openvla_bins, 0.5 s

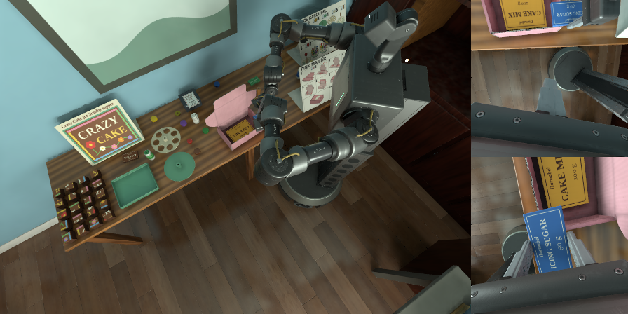R 162 -249 1266, -9 50 86, -58 -73 37, 57. L 150 -140 1051, 12 16 98, 95 -30 -7, 0. Base. Camera 1219, -6 -41 -91

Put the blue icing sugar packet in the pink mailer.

53 149 158 128 128 128 104 128 128 128 128 128 128 0 128 128 128
